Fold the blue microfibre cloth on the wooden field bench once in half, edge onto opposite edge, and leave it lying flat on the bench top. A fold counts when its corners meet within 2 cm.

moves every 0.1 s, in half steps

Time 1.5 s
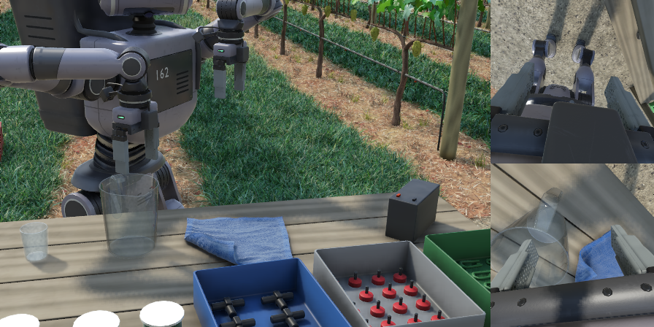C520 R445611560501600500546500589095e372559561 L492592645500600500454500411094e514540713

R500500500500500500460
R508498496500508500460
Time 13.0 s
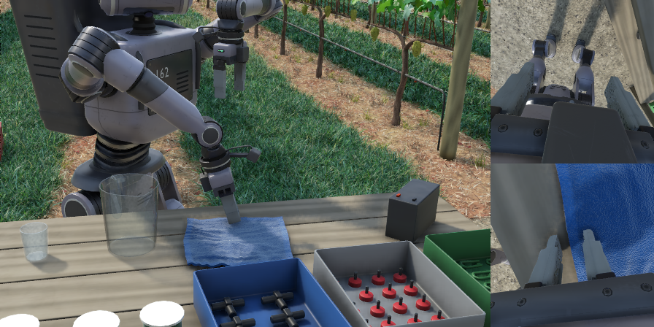C520 R497648574530595503510500400030e425552562 L492592645500600500454500411094e515540713

R501512498
R500500500
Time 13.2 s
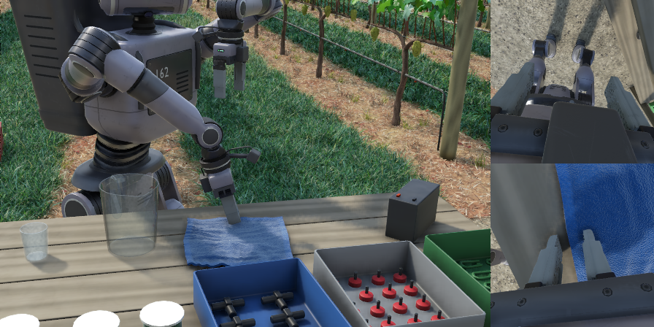C520 R497648574530595503510500400030e425552562 L492592645500600500454500411094e515540713

hold
hold
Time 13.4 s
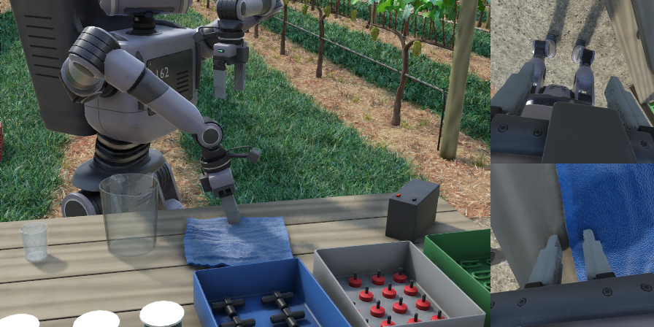C520 R497648574530595503510500400030e425552562 L492592645500600500454500411094e515540713

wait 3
R500502500500500500470
hold
R501504498
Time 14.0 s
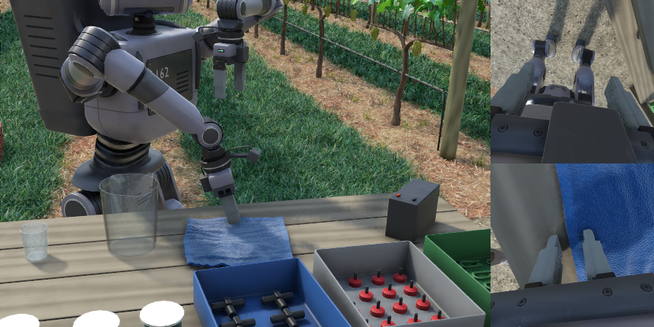C520 R497648574530595503510500400030e425552562 L492592645500600500454500411094e515540713

hold
R500504500
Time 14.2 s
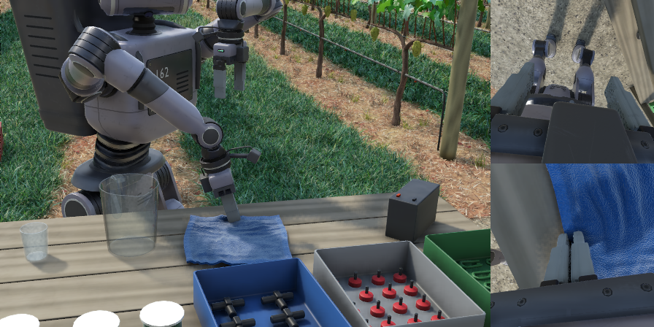C520 R498648574530595503510500400003e425552562 L492592645500600500454500411094e515540713

hold
hold
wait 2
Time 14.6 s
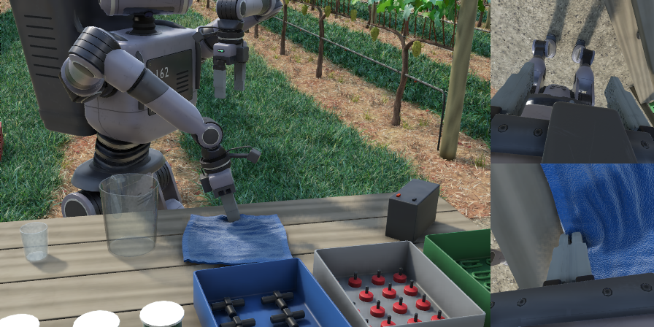C520 R498648574530595503510500400003e425552562 L492592645500600500454500411094e515540713

R498482493
R501460479499502502500
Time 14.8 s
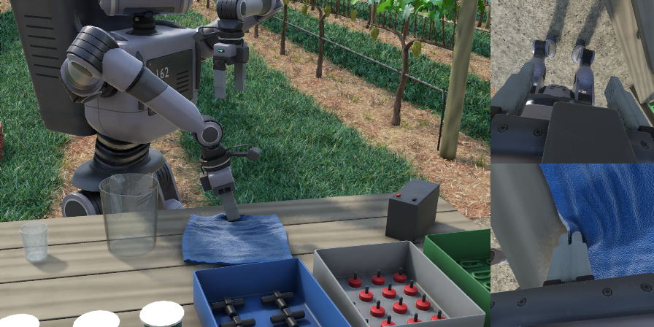C520 R497646573529596503510500400003e424552562 L492592645500600500454500411094e515540713

R505442455
R507440432497502501500
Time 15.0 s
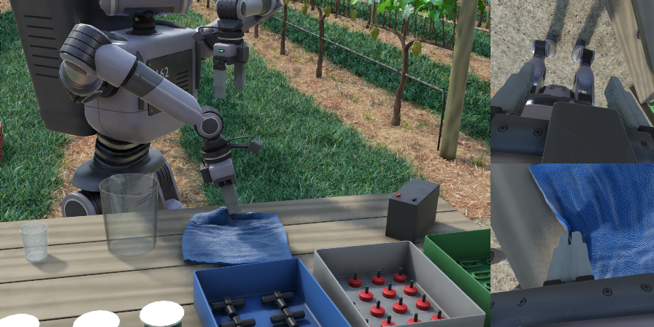C520 R498639567529596502509500400003e421551562 L492592645500600500454500411094e515540713

R506452411496502499500
R507470396496502499500
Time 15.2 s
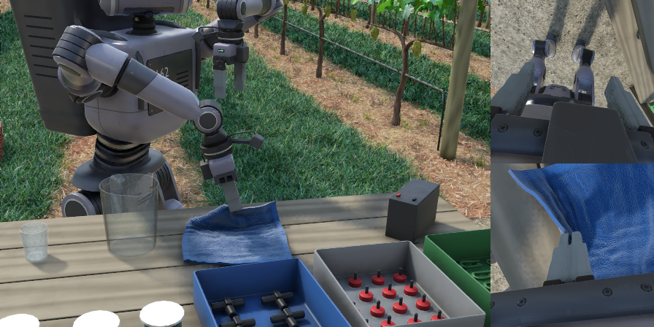C520 R498635557529596501508498400003e418551560 L492592645500600500454500411094e515540713

R507492392496502501500
R509512393496504501500
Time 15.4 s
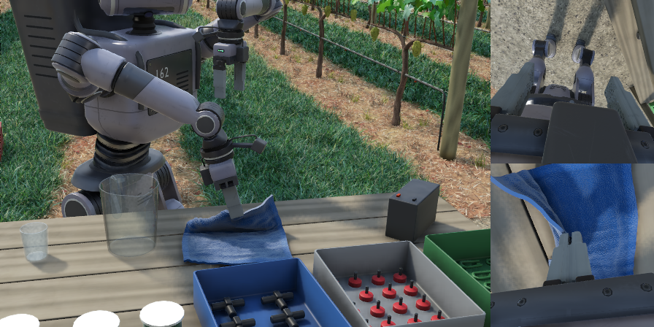C520 R499634546529596500507497400003e417554559 L492592645500600500454500411094e514540713

R507536403
R506550419496502499500
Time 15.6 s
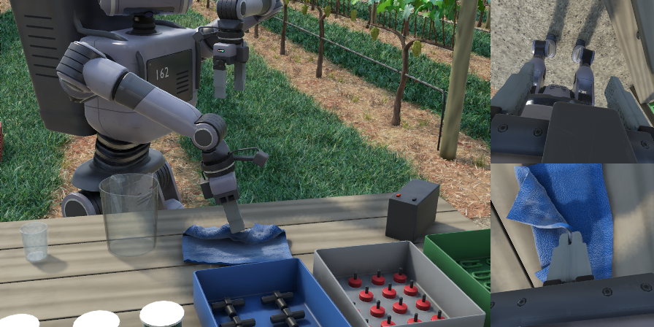C520 R500639536529596499506497400003e419559558 L492592645500600500454500411094e514540713

R503550444496502501500
R503542469e530512506
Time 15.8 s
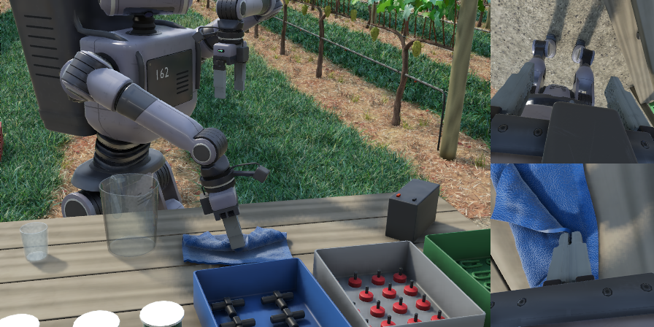C520 R500644530529596498506496400003e422563557 L492592645500600500454500411094e514540713

R502524488e523498508
hold
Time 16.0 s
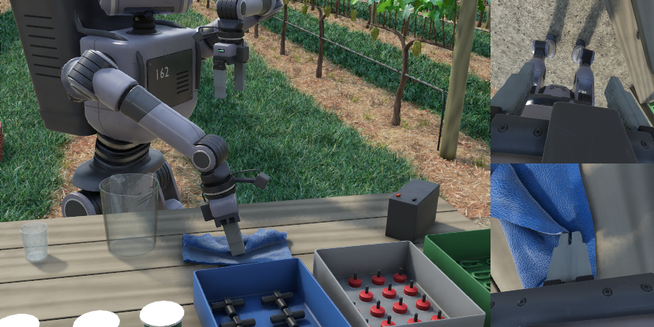C520 R500646529529596497506495400003e425563558 L492592645500600500454500411094e515540713

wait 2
R500500500500500500521
hold
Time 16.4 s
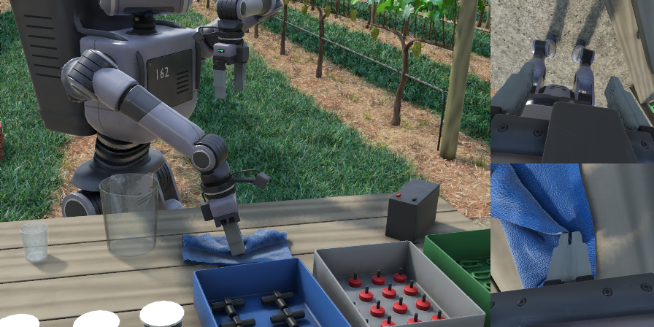C520 R500646530529596497506495400003e425563558 L492592645500600500454500411094e515540713

hold
hold
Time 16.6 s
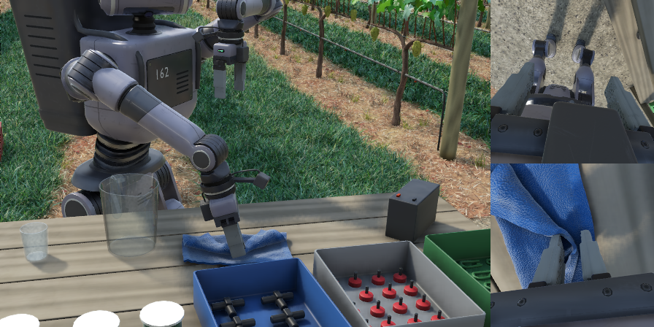C520 R500646529529596497506495400024e425563558 L492592645500600500454500411094e515540713

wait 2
R499500497
R500500483496500501500
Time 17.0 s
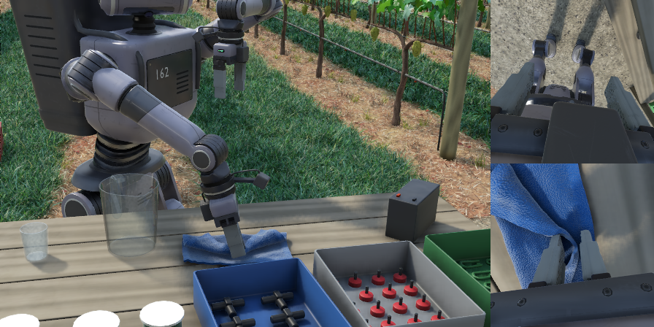C520 R500646529529596497506495400024e425563558 L492592645500600500454500411094e515540713

R501500467490500499500e515496505
R503498456488500498500e522492510
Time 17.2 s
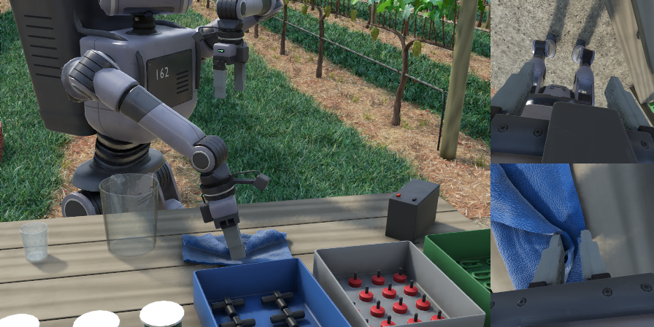C520 R500646526529596494506492401024e426563559 L492592645500600500454500411094e515540713

R503496456488502498500e521490512
R501498473e519496507
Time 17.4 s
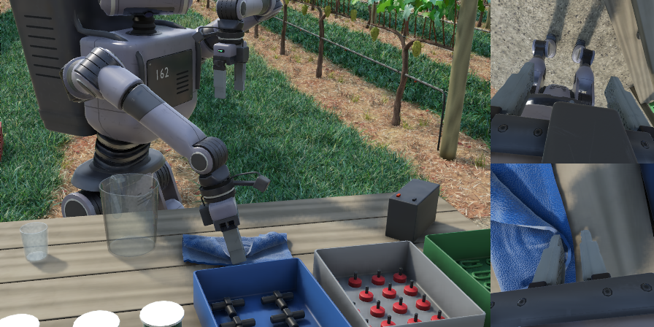C520 R500645521530595489505487401024e428562560 L492592645500600500454500411094e514540713

R501500490497500501500e505500504
Re502502501
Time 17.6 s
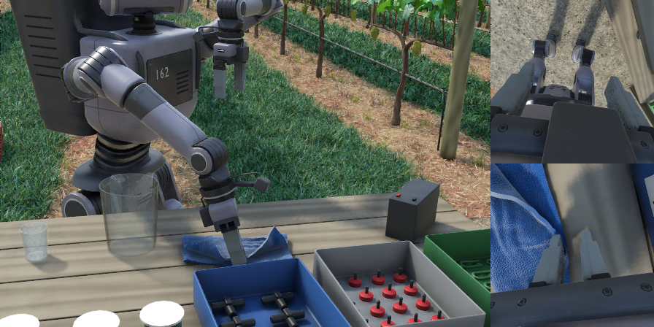C520 R501645520530595488505486401024e429562561 L492592645500600500454500411094e514540713

hold
hold
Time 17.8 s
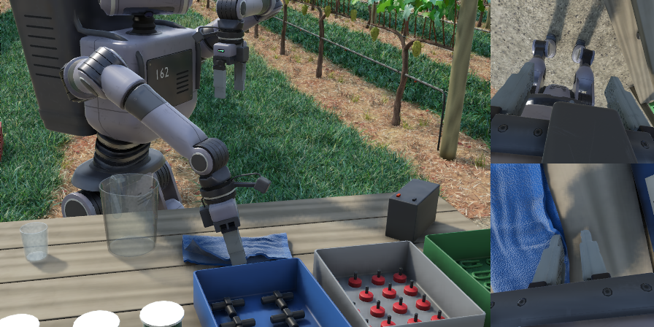C520 R501645520529595488505486401024e429562561 L492592645500600500454500411094e515540713

hold
hold
hold
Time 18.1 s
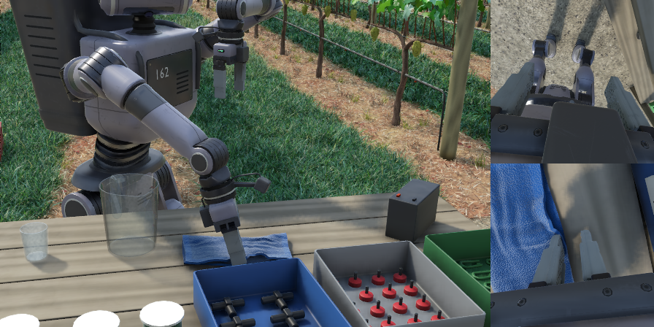C520 R501645520529595488505486401024e429562561 L492592645500600500454500411094e515540713

R500478500501500498500
R501454503503500497500
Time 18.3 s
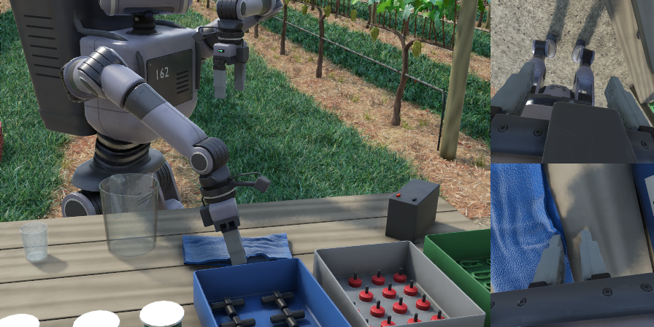C520 R501644520530595489505486401024e429561561 L492592645500600500454500411094e515540713

R504430508505500498500
R508416513505500498540
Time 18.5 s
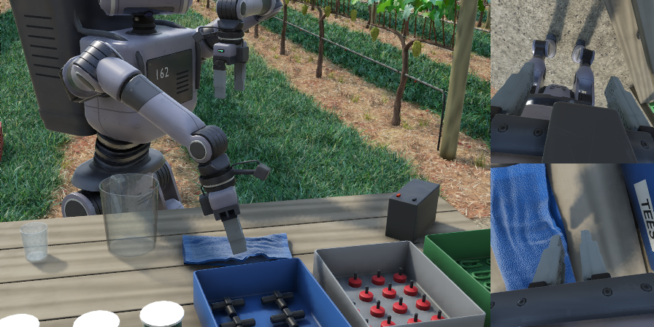C520 R501637521531595490505488401024e427558561 L492592645500600500454500411094e515540713

R514404520506498496540
R517402525508498496540
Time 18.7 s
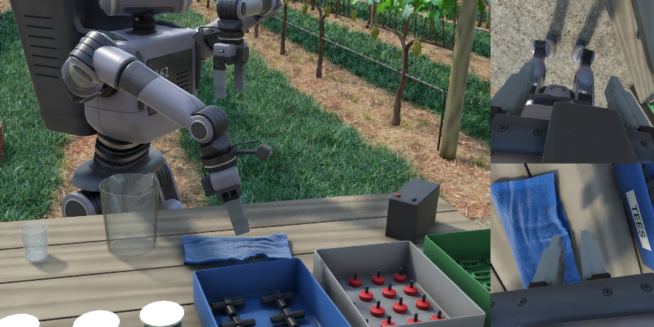C520 R502626523532594492505490401026e425553562 L492592645500600500454500411094e515540713

R518408528508500496540
R519418530505500498537
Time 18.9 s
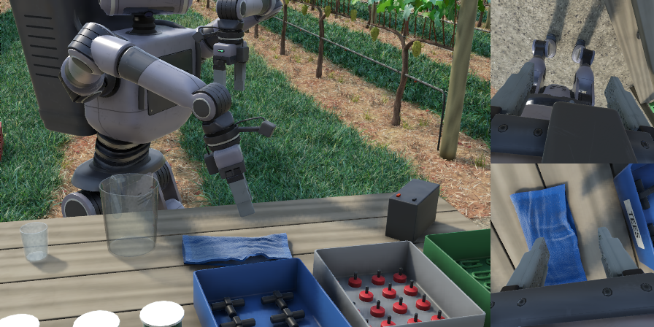C520 R504616526534594495505493400064e424550563 L492592645500600500454500411094e515540713

R516438527503500499500
R512456519503500499500
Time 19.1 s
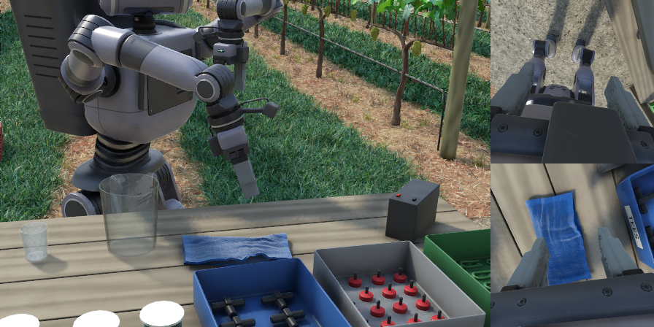C520 R506609529534594496505494400066e425546565 L492592645500600500454500411094e515540713

R506480508
hold
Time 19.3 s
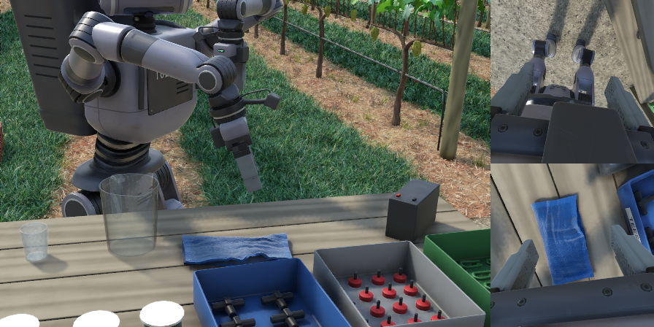C520 R506606530535594497505495400094e425545566 L492592645500600500454500411094e515540713

hold
R502500501
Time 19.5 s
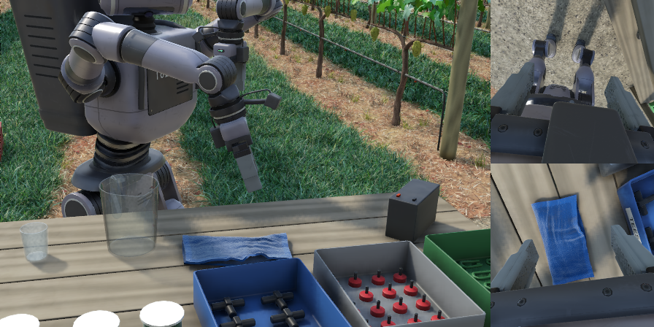C520 R506606530535594497505495400094e425545566 L492592645500600500454500411094e515540713

hold
R500500500
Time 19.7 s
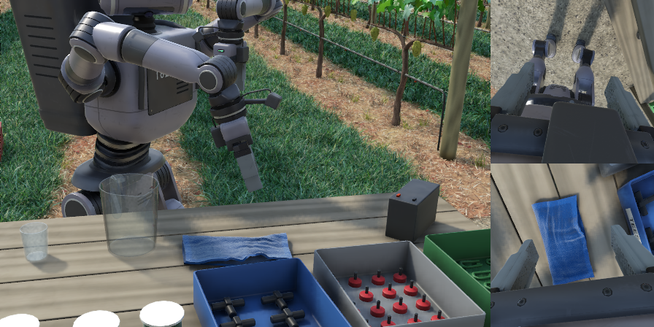C520 R507606530535594497506495400094e425545566 L492592645500600500454500411094e515540713

hold
hold
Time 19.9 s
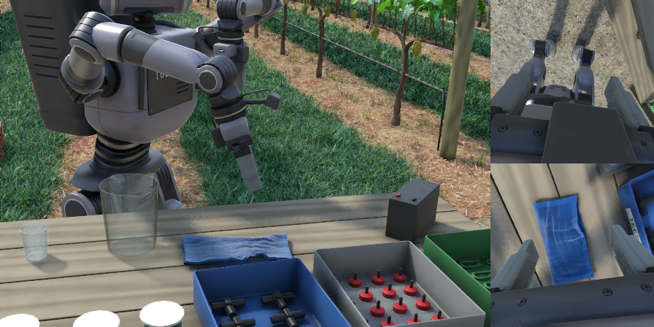C520 R506606530535594497506495400094e425545566 L492592645500600500454500411094e515540713

hold
hold
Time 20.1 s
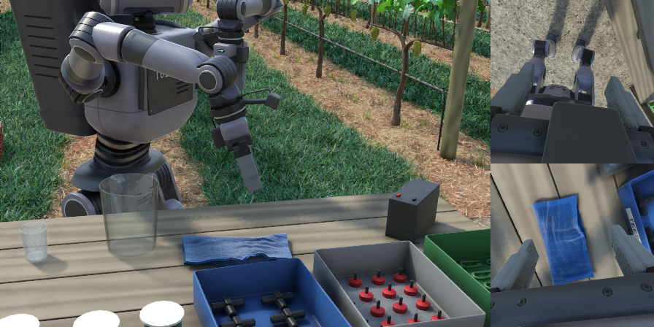C520 R506606530535594497506495400094e425545566 L492592645500600500454500411094e515540713

hold
hold
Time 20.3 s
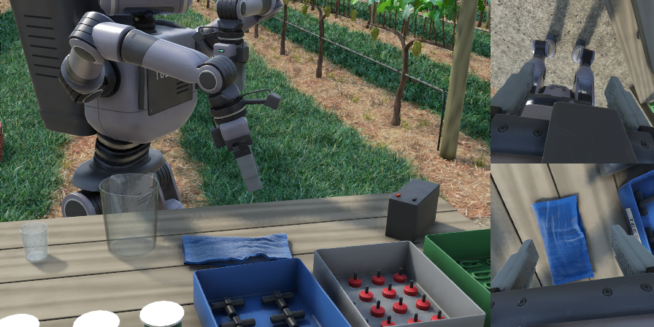C520 R506606530535594497506495400094e425545566 L492592645500600500454500411094e515540713

done
